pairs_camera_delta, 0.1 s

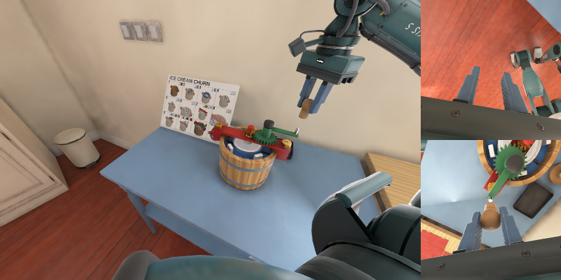R 257 -91 393, -1 78 63, -33 -59 74, 28. L -444 111 237, 0 78 63, 100 3 -4, 34. Base. Head -23 39. Camera 508, 0 -78 -63

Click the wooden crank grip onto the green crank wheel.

R: position x=+0 y=+16 z=+13 rotation rx=-0.1 ry=+0.3 rz=-0.3 grip=-10 | L: position x=+0 y=+0 z=+0 | base forward=+0 left=+0 turn_left=+0.0 | head pan=+0.1 tilt=+0.0
